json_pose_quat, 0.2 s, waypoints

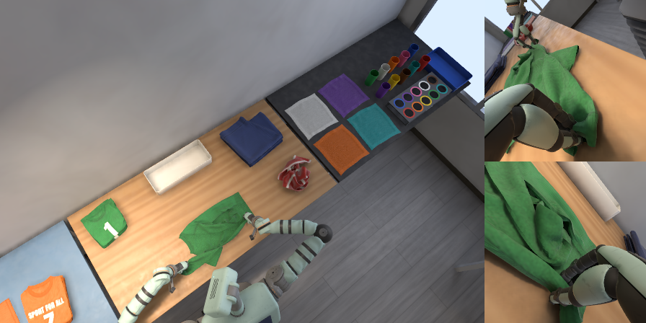R 485 -283 794, 1 -1 -100, 99 15 1, 2, tips 13 33 106, 18 49 105, 3 47 106. L 431 134 794, 0 -1 -100, -16 99 -1, 0, tips 12 -29 106, 19 -42 106, 3 -43 106. Base. Camera 167 56 2662, 31 -24 -92, -50 -86 5
{"right": {"position": [0.485, -0.283, 0.794], "rotation": [0.005, 0.653, 0.757, 0.000], "gripper": 0.002, "thumb": [0.013, 0.033, 0.106], "index": [0.018, 0.049, 0.105], "middle": [0.003, 0.047, 0.106]}, "left": {"position": [0.431, 0.134, 0.794], "rotation": [0.001, -0.083, 0.997, -0.004], "gripper": 0.000, "thumb": [0.012, -0.029, 0.106], "index": [0.019, -0.042, 0.106], "middle": [0.003, -0.043, 0.106]}, "base": [0.000, 0.000, 0.000]}

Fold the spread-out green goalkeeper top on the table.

{"right": {"position": [0.486, -0.283, 0.790], "rotation": [0.003, 0.654, 0.757, -0.001], "gripper": 0.000, "thumb": [0.016, 0.060, 0.093], "index": [0.017, 0.034, 0.099], "middle": [0.004, 0.038, 0.101]}, "left": {"position": [0.432, 0.133, 0.792], "rotation": [0.000, -0.083, 0.997, -0.003], "thumb": [0.014, -0.043, 0.101], "index": [0.017, -0.033, 0.102], "middle": [0.003, -0.037, 0.104]}}
